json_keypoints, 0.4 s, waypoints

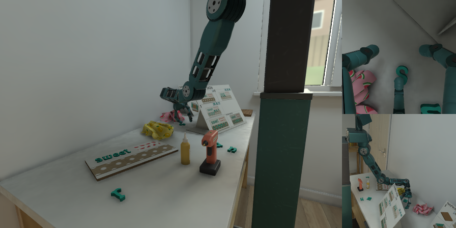R 434 -309 45, -25 -38 -89, -7 92 -37, 75, tips 0 -46 152, 40 23 152, -40 23 152. Base. Camera -142 619 287, 60 -78 -19, -80 -61 -3
{"arm": {"points": [464.4, -263.1, 151.4, 437.5, -352.7, 62.4, 430.8, -264.4, 26.7], "thumb": [0.0, -45.9, 152.1], "index": [39.8, 23.0, 152.1], "middle": [-39.9, 23.1, 152.5]}, "base": [0.0, 0.0, 0.000]}

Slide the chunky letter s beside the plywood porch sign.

{"arm": {"points": [463.5, -263.8, 140.9, 438.0, -353.7, 51.6, 430.6, -264.4, 15.9], "thumb": [0.0, -45.4, 151.5], "index": [39.8, 22.8, 152.1], "middle": [-40.9, 23.9, 152.0]}, "base": [0.4, 0.0, 0.000]}
